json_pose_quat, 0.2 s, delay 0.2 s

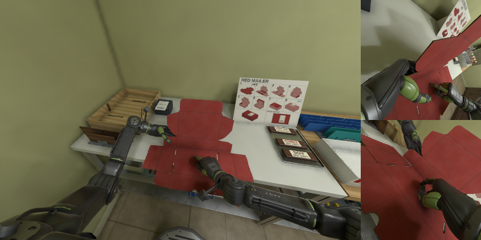R 420 -35 -13, 31 20 -93, 81 47 36, 0, tips 33 78 94, 29 109 121, 5 41 64, -10 37 59, -22 37 54. L 511 127 81, -44 -87 -24, -84 29 46, 76, tips 15 -1 125, 21 -92 125, 4 -93 125, -13 -92 122, -28 -92 108. Base. Camera 104 16 580, 74 14 -66, 18 -98 0
{"right": {"position": [0.420, -0.035, -0.013], "rotation": [0.085, 0.489, 0.852, 0.165], "gripper": 0.000, "thumb": [0.033, 0.078, 0.094], "index": [0.029, 0.109, 0.121], "middle": [0.005, 0.041, 0.064], "ring": [-0.010, 0.037, 0.059], "little": [-0.022, 0.037, 0.054]}, "left": {"position": [0.511, 0.127, 0.081], "rotation": [0.587, 0.566, -0.549, 0.184], "gripper": 0.076, "thumb": [0.015, -0.001, 0.125], "index": [0.021, -0.092, 0.125], "middle": [0.004, -0.093, 0.125], "ring": [-0.013, -0.092, 0.122], "little": [-0.028, -0.092, 0.108]}, "base": [0.000, 0.000, 0.000]}

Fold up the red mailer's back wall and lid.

{"right": {"position": [0.420, -0.038, -0.020], "rotation": [0.081, 0.494, 0.852, 0.151], "thumb": [0.033, 0.078, 0.095], "index": [0.026, 0.103, 0.124]}, "left": {"position": [0.535, 0.146, 0.081], "rotation": [0.605, 0.618, -0.485, 0.131], "gripper": 0.075, "thumb": [0.015, -0.002, 0.125], "index": [0.021, -0.091, 0.126], "middle": [0.003, -0.091, 0.125], "little": [-0.028, -0.094, 0.108]}}
